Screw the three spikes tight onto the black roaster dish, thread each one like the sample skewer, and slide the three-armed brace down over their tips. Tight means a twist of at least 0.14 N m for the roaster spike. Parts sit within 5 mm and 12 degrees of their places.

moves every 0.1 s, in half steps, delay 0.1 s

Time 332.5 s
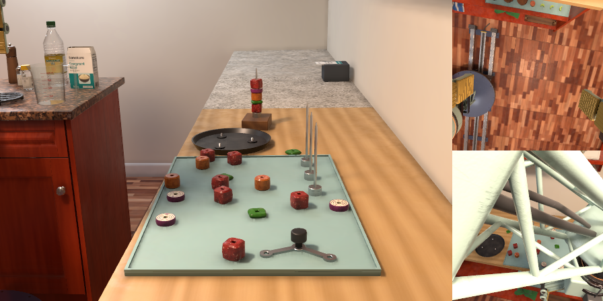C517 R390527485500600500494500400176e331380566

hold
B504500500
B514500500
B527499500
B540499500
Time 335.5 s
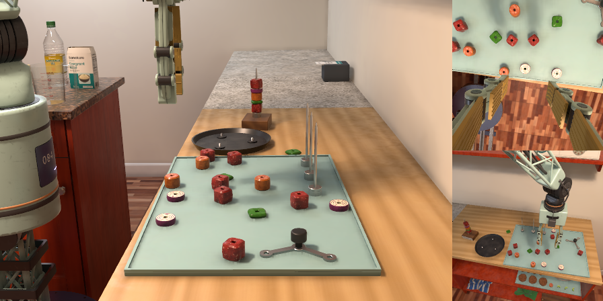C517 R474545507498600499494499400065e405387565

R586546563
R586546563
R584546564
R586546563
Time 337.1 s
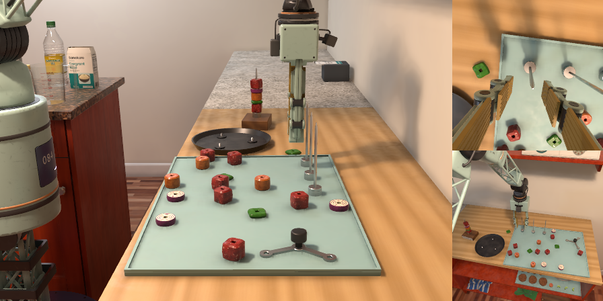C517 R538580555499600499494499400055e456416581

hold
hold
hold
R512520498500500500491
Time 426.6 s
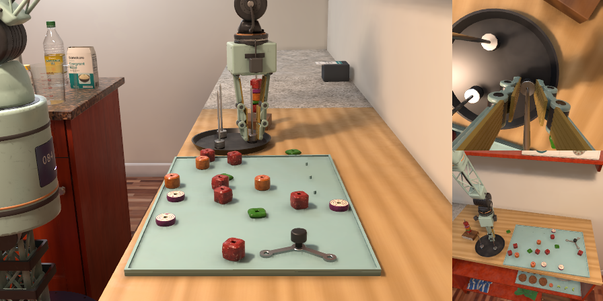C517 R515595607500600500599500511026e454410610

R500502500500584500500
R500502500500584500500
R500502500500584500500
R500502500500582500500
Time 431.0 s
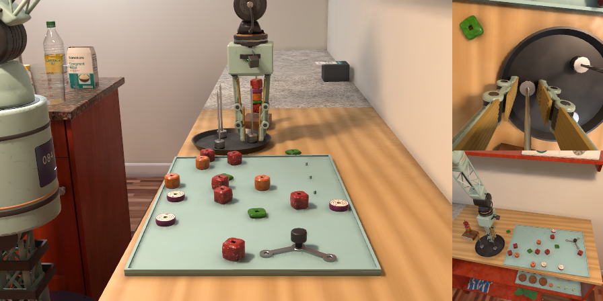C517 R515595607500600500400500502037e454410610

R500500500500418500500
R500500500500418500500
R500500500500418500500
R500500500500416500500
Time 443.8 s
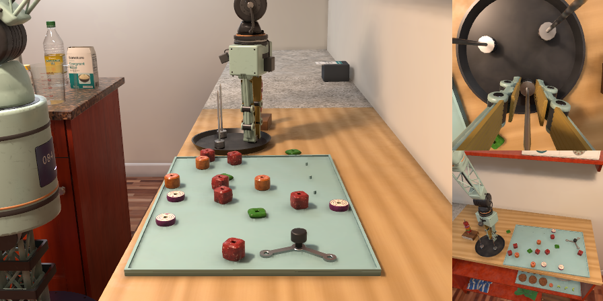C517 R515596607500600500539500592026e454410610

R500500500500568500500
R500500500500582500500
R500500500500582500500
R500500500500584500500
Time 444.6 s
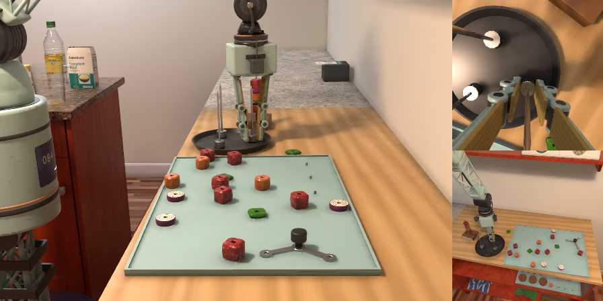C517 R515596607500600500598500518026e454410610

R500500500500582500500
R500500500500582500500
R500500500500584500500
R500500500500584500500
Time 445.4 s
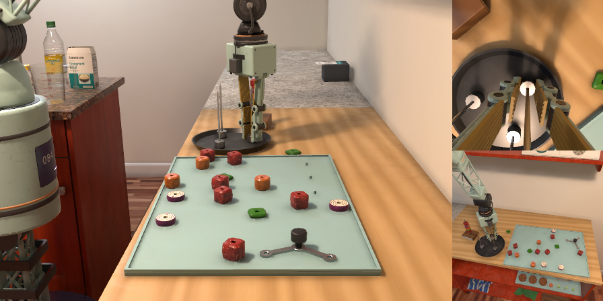C517 R515596607500600500551500414026e454410610

R500500500500582500500
R500500500500582500500
R500500500500584500500
R500500500500584500500
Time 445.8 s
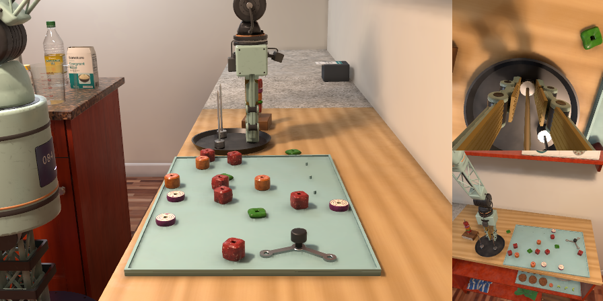C517 R515596607500600500493500400026e454410610

R500500500500584500500
R500500500501584502500
R500500500501584502500
R500500500500578500528
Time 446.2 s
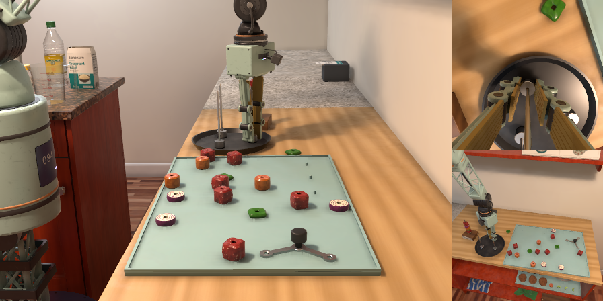C517 R515596607500600500437500422027e454410610

R500500500500550500500
R501500502500520500500
hold
hold
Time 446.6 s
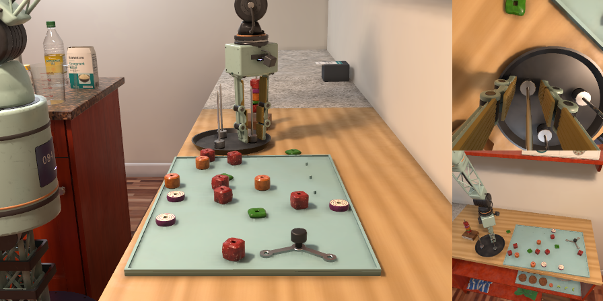C517 R515596607499600500413499451051e454410610

hold
hold
hold
R500472500500500500491
R500442500500502500500
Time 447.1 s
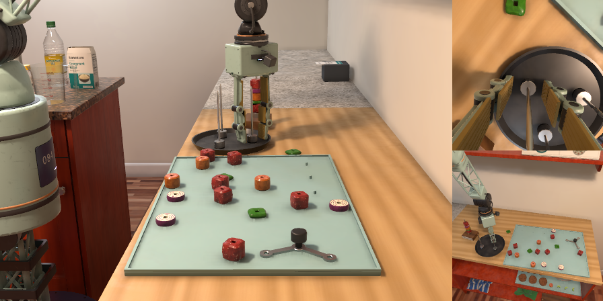C517 R515596607499600500413499451055e454410610

R497410499500504500500
R500396500500506500500
R500386500500506500500
R501386497501506502500
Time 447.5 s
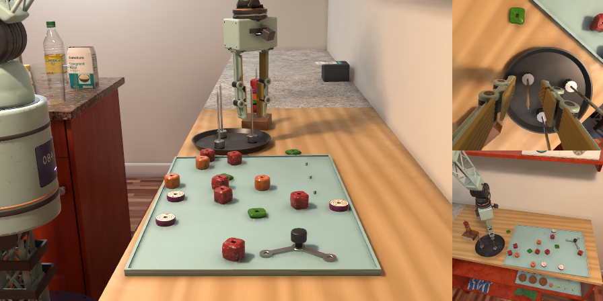C517 R515576607501600500412501453046e443401611

R511406478501508502500
R520432453501510502500
R520486428500510504500
R515534410500508504500
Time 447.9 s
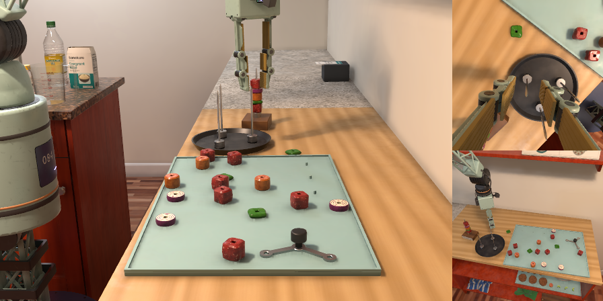C517 R517558601501600500409501459046e432392609

R500562402501508502500
R480564404499508498500
R463560409496506497500
R453562412497506499500
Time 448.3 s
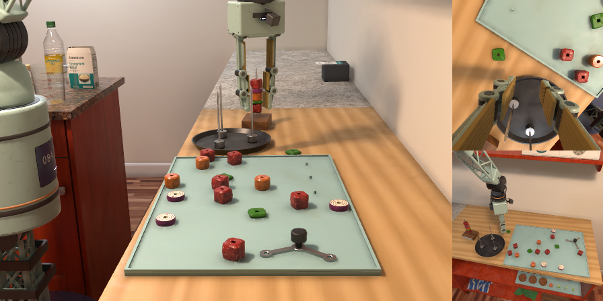C517 R516570581500600501407500464046e438398598

R445562414497506499500
R445558418497506499500
R454546436496506500500
R466534453
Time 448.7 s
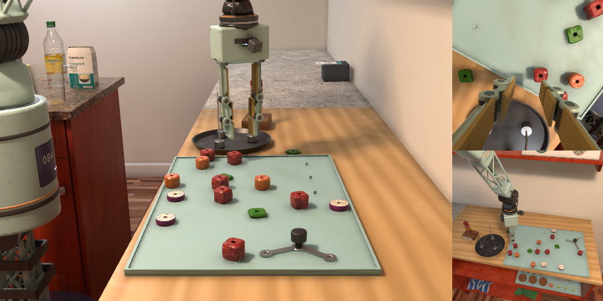C517 R505582564500600502405501468046e440401585

R481518476496502502500
hold
hold
hold
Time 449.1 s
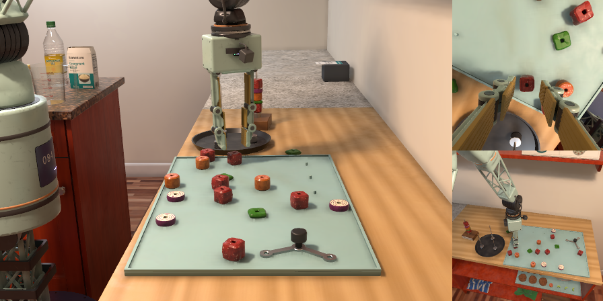C517 R502585560500600501405500469046e440403581

R499512503498490501500
R500524504500482500500
R500534504500486500500
R501534502499492498500
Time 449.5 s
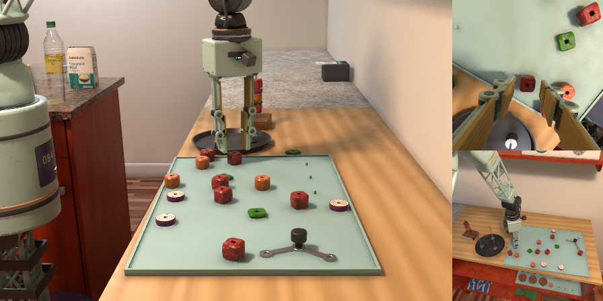C517 R502589560500600500408500461046e442404581

R498532501
R500528500
R500516500
hold
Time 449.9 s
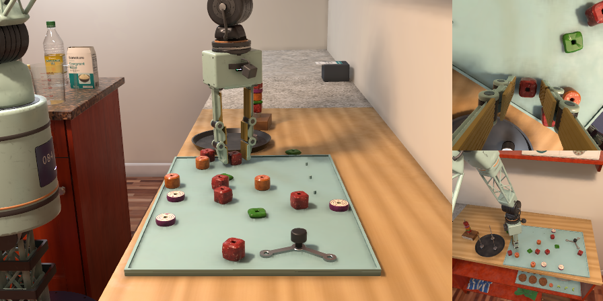C517 R502595560500600500409500460046e446408580

hold
R499500498500500500480
hold
hold
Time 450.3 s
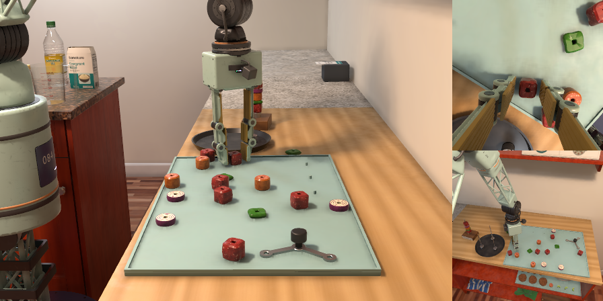C517 R502595560500600500409500460046e446408580

hold
hold
hold
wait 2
R499478503500504500500
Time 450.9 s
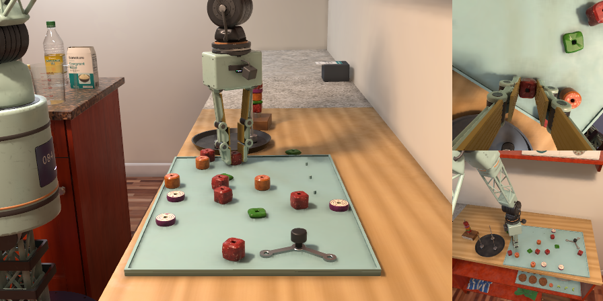C517 R502595560500600500409500460029e446408580

R499454507500506500500
R495426521500510500500
R496414534500514500500
R493408547501514502500
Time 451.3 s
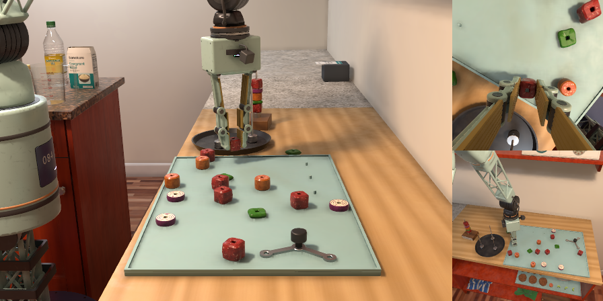C517 R501585563501600500406500465029e441403583

R493410551501514502500
R494414553501514502500
R493414556501516502500
R493420563502516504500
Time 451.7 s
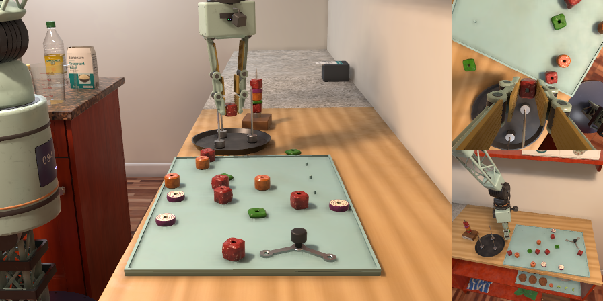C517 R500566574501600499403501475029e428391593

R490432574504518503500
R489450585504518503500
R487468595503518501500
R489488601503518501500
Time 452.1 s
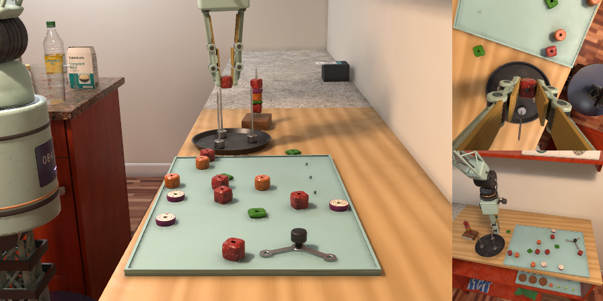C517 R498552589501600499401501488029e417384602

R487502602504516503500
R486512601504514503500
R487514598504514503500
R489512581503512501500
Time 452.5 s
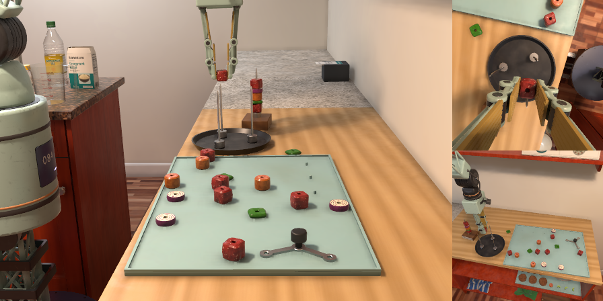C517 R495553610500600498400500500029e414382613

R493510556504508500500
R497506529505504502500
R498502510
hold
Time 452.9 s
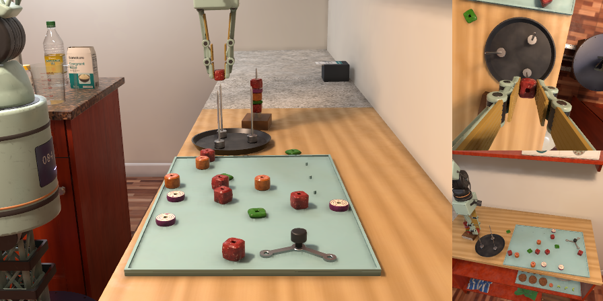C517 R493554620500600499400500505029e414382619

hold
R500514500502500499500
R501528502
R501540502
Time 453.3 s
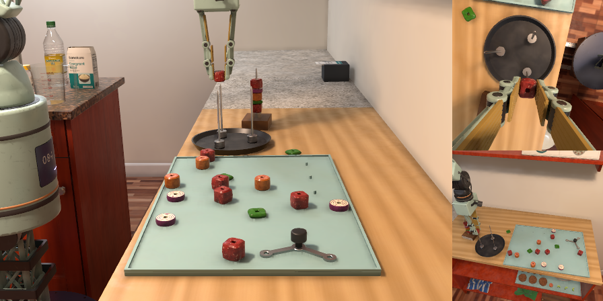C517 R493556620500600500400500505029e415382618

R501544502
R500560500
R500576500
R500586500
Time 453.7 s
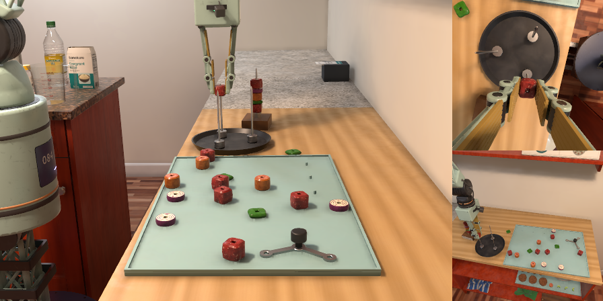C517 R494567621500600500400500505029e423386618

R500584500
R500580500
R498572501
R498552501
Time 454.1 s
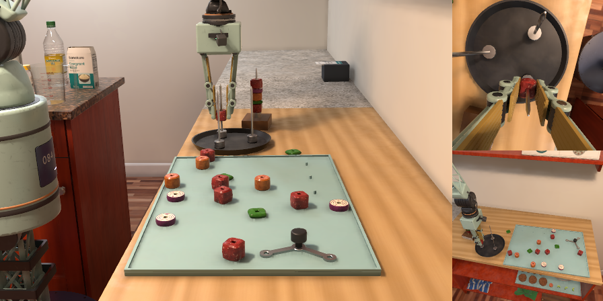C517 R494585621499600500400499505029e436395619

R500532500499500498517
hold
R500504500
hold
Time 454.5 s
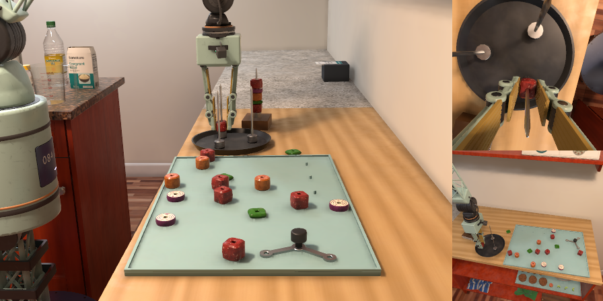C517 R494591621500600500400500505037e443400619

hold
hold
hold
hold
R500474500500500500503
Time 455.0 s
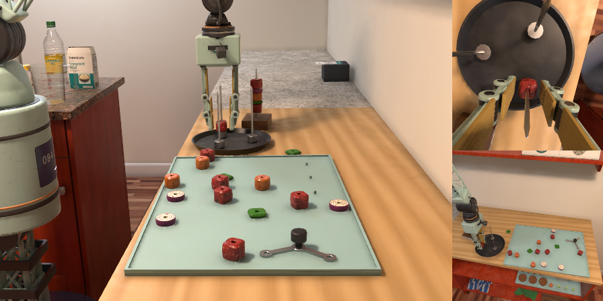C517 R494591621500600500400500505046e443400619

R500444500500498500500
R500412500500492500500
R500398500500486500500
R500390500501484502500
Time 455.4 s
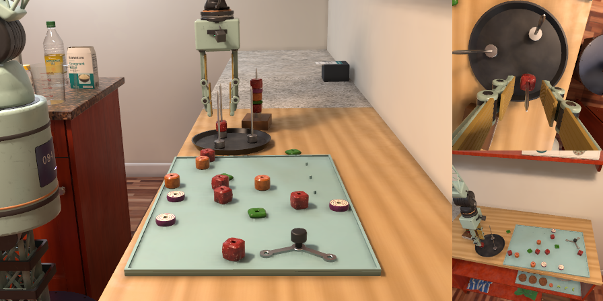C517 R494578621501600500400501502049e434394619

R500388500501484502500
R502388499499482503500
R508394494499482503500
R535430472499480503500
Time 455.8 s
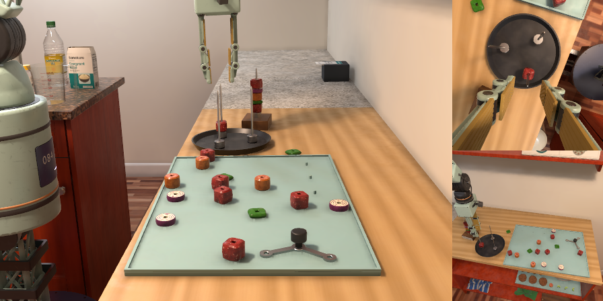C517 R494554620501600500401501489049e416383618

R567472446502480504500
R584510432502482504500
R585528430501484502500
R582544433497482499500
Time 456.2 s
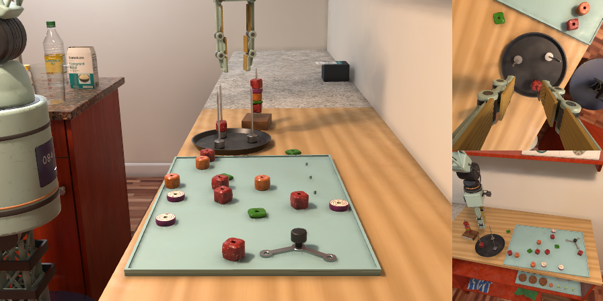C517 R507549610499600501403500476049e418384614

R580556434496482497500
R573568438498484496500
R568576441498484496500
R563584448497484495500
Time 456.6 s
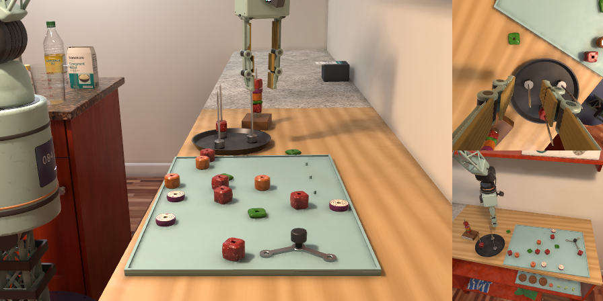C517 R523561597498600501407499464049e435395606

R559588453497484495500
R554590453497484495500
R552586454497484495500
R544572463497486495500
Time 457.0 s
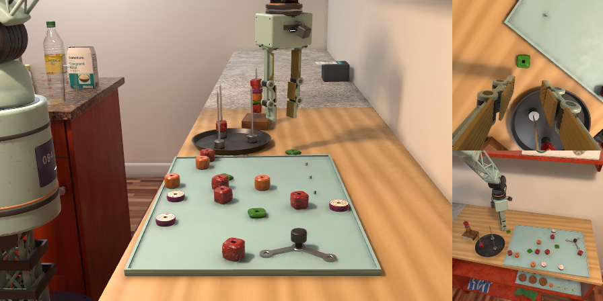C517 R535579587498600501412499453049e452409600

R531552474498490496500
R518528486
hold
hold
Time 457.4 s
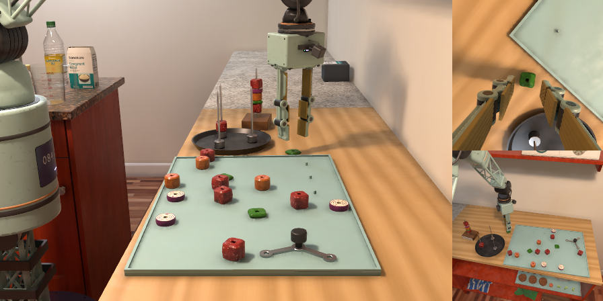C517 R540588582498600501415499448049e461418596

R498500501498500496500
R500502500
hold
R502504499
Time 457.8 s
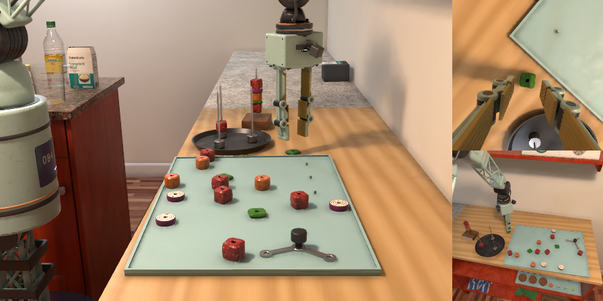C517 R540588582500600500415500448049e460417596

R500522500
R499542498
R499554498
R500548500
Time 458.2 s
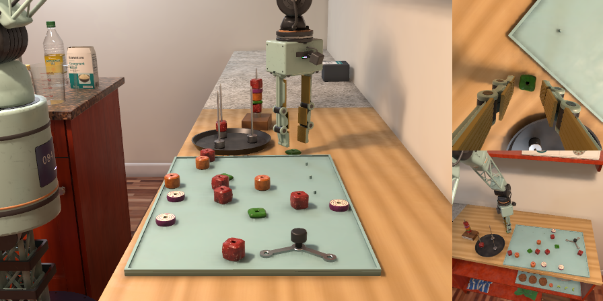C517 R540593582500600500415500448049e462420596

R500528500
hold
hold
R500500500500500500481
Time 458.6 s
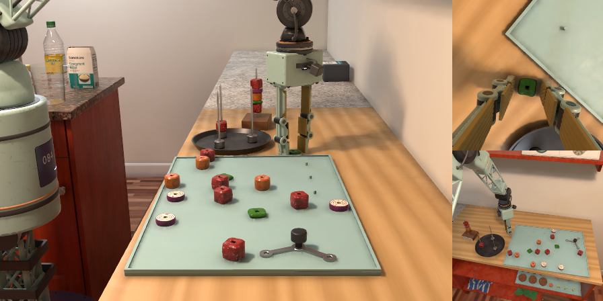C517 R540598582500600500415500448049e465424595

hold
hold
hold
hold
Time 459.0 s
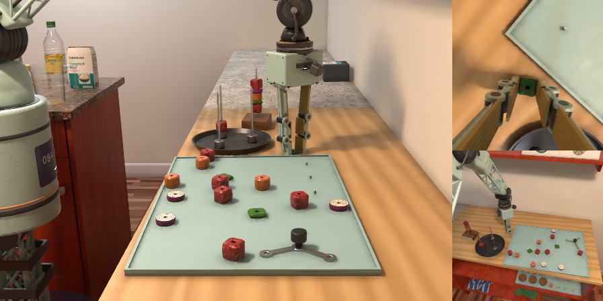C517 R540599582500600500415500448032e465424595

hold
R500500500500500500496
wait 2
R499476503500504500500
R496452505500508500500
R484424513500514500500
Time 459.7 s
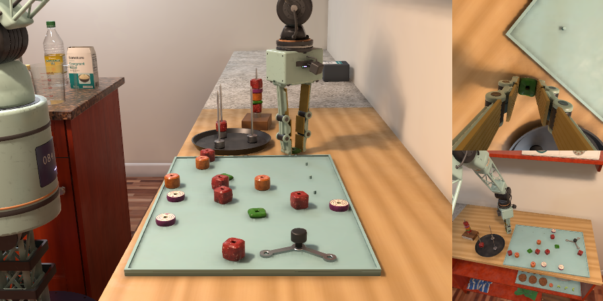C517 R540596582500600500414500449032e465423595

R473414521500516500500
R465406528501518502500
R462406531501518502500
R462410534502518504500
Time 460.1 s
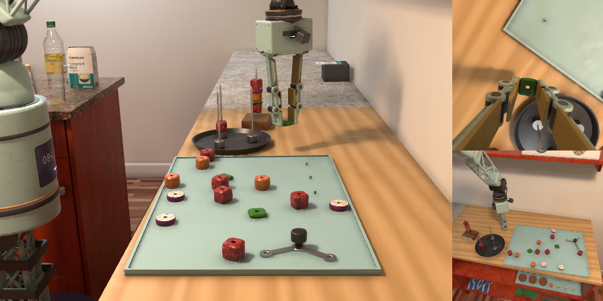C517 R534578587502600499408502460032e453410599

R458410536502520504500
R453416539502522504500
R445426545501522506500
R436444555501522506500
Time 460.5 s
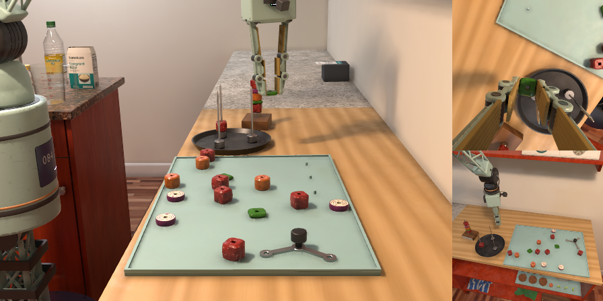C517 R525559595502600500403502474032e438397604

R426464560502522504500
R421486565502522504500
R420500566502522504500
R422510567503520505500
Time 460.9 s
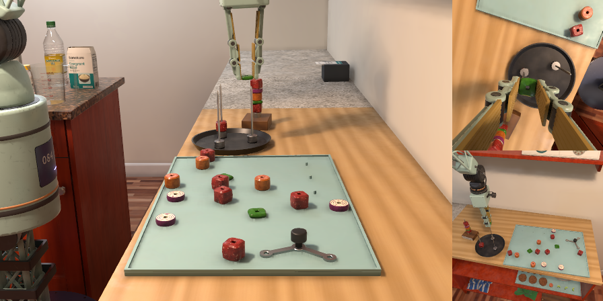C517 R510553607502600499400502490032e424388611

R423512564503518505500
R439510551502516504500
R455510535504512503500
R477504517
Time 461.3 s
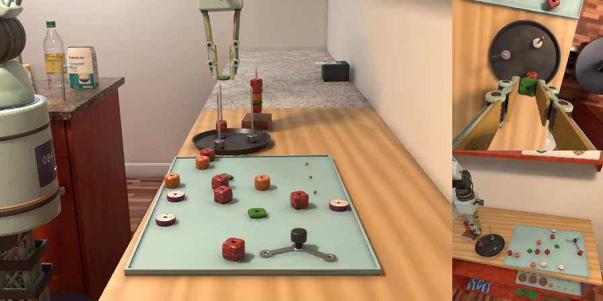C517 R495555619501600498400501503032e416383618

R492504506
hold
hold
hold
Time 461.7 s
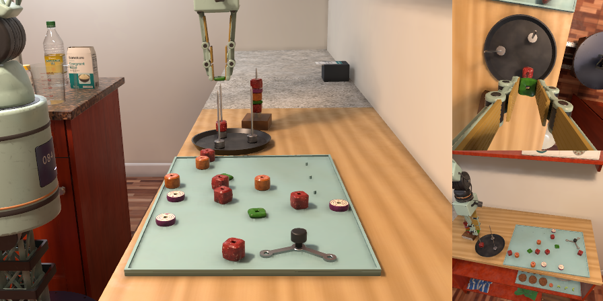C517 R494556621500600500400500505032e415383618

hold
R500514500
R500528500
R502542499
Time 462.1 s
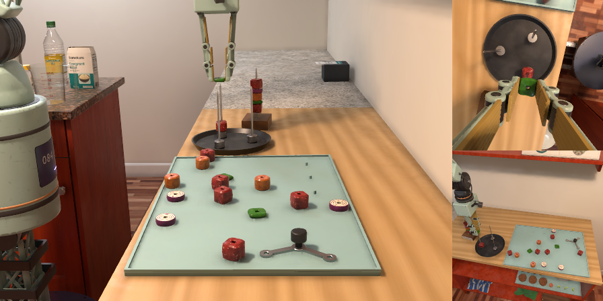C517 R493557621500600500400500505032e416383618

R502548499
R500566500
R500580500499500498500
R500584500
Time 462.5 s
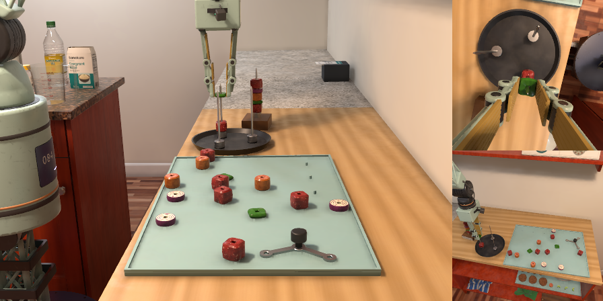C517 R494569620499600500400499505032e424388618

R500576500
R500558500
R498536501499500498517
R498516501
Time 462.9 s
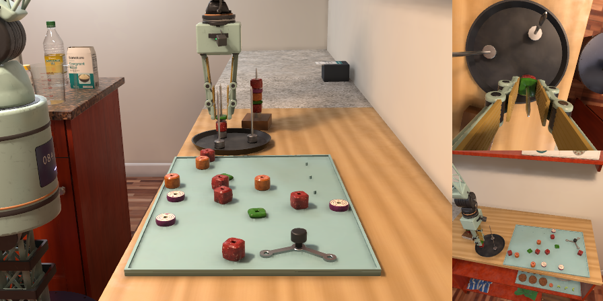C517 R494584620499600500400499505032e436395619

hold
hold
hold
hold
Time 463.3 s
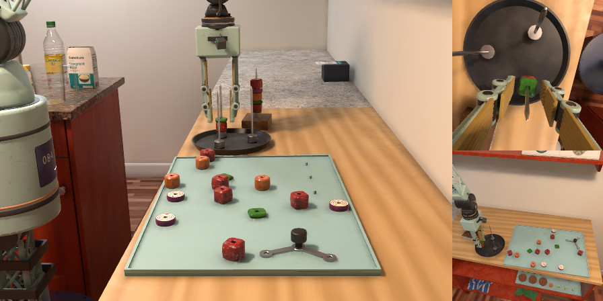C517 R494585621500600500400500505049e438396619

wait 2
R500476500
R500448500500498500500
R500418500500494500500
R502404499501488502500
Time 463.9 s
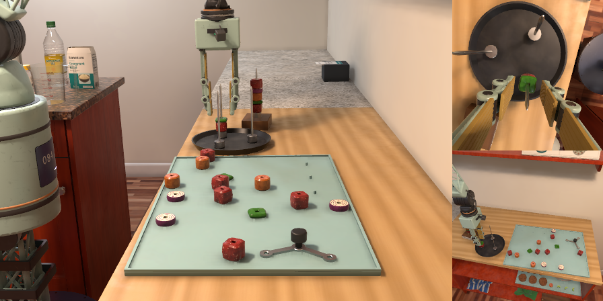C517 R493578621500600500400500503049e434394619

R499396498501486502500
R498396492501484502500
R494414467501484502500
R490438435499482503500
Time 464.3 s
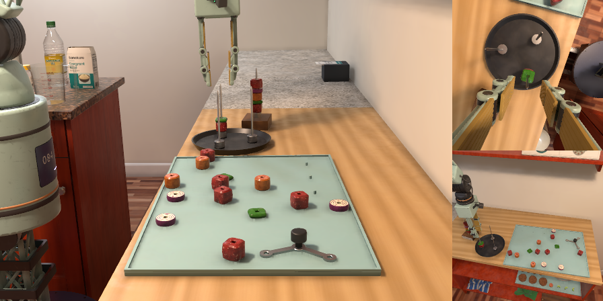C517 R493557619501600500400501493049e417384618

R485470408499484503500
R484496398501484502500
R483512391499486503500
R483516391498486501500
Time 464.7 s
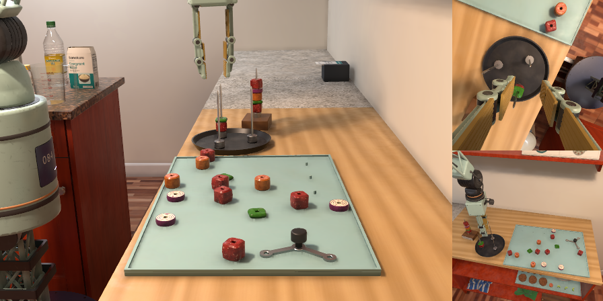C517 R490551601501600501402501481049e410380610

R482524399496486500500
R482536399496486500500
R484552406496486500500
R485564413496486502500
